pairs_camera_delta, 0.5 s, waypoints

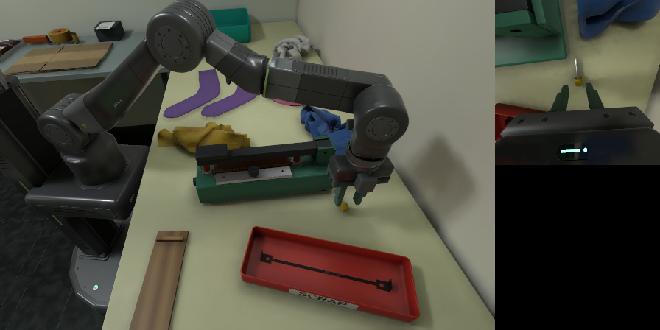R 226 77 594, 4 71 71, 100 -8 3, 34. Base. Camera 529, -4 -71 -71

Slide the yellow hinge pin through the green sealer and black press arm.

position x=+1 y=+22 z=+22 rotation rx=+0.0 ry=+0.0 rz=+0.1 | base forward=+0 left=+0 turn_left=+0.0
